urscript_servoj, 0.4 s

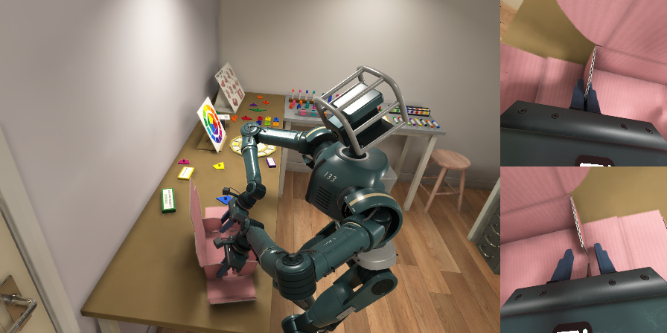R joints 87 35 -112 123 -145 75 -79, 451 -100 35, 61 3 -79, 4 -100 0, 40. L joints 93 37 -114 118 -129 69 -85, 468 128 35, 48 1 -87, 4 -100 0, 3. Torso joints 303. Base. Camera 494 873 916, -12 -84 -52, -99 11 5
servoj([1.5167, 0.6077, -1.9491, 2.1526, -2.5227, 1.3105, -1.3858]) # right
rq_move(162) # right
servoj([1.6290, 0.6392, -1.9909, 2.0516, -2.2525, 1.2019, -1.4777]) # left
rq_move(249) # left
set_torso([0.303])
set_base([0.000, 0.000, 0.0000])

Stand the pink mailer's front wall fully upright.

servoj([1.4898, 0.5882, -1.9609, 2.0669, -2.5525, 1.2540, -1.4045]) # right
rq_move(255) # right
servoj([1.6200, 0.6377, -1.9942, 2.0352, -2.2393, 1.1860, -1.4905]) # left
rq_move(245) # left
set_torso([0.302])
set_base([0.000, 0.000, 0.0001])
